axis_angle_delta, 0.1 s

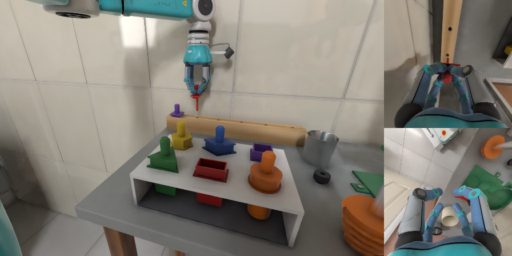R 411 -178 228, 1 1 -100, 99 16 1, 32, tips 0 -23 123, 23 0 123, 0 23 123, -23 0 123. L 550 436 141, 0 0 -100, -21 -98 0, 10, tips 0 8 122, 11 0 123, 0 -15 123, -12 0 122. Base. Head 44 23. Camera 144 65 245, 66 64 -39, 70 -72 0

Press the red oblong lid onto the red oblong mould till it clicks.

right position: 0.0 0.0 0.0; gripper: 3.3; thumb: 0.0 0.0 -0.1; index: 0.0 0.0 0.0; middle: 0.0 0.0 0.0; ring: 0.0 0.0 0.0
left position: -0.9 -1.0 0.5; rotation: 0.00 0.01 1.00 5.3; gripper: 0.0; thumb: 0.0 -2.4 -1.8; index: -3.3 0.0 -2.8; middle: 0.0 3.6 -2.9; ring: 3.3 0.0 -2.7
head: -0.1 0.0
